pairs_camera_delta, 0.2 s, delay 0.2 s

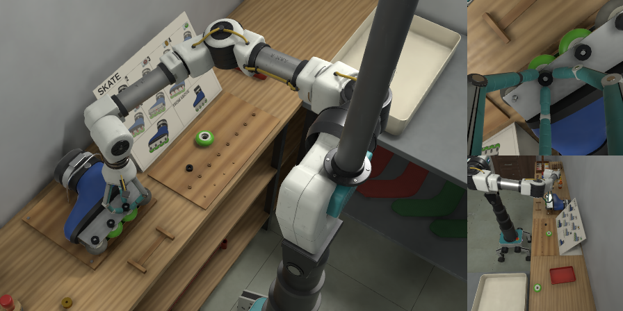R -292 134 1628, -4 60 80, -98 -18 9, 23, tips 0 -17 200, 17 9 199, -14 9 199. Base. Camera 1487, 4 -60 -80

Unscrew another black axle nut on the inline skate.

position x=+0 y=+0 z=+0 rotation rx=-2.7 ry=+37.7 rz=+49.7 grip=+3 thumb thumb_x=+0 thumb_y=-3 thumb_z=+0 index index_x=+0 index_y=+1 index_z=+0 middle middle_x=-1 middle_y=+1 middle_z=+0
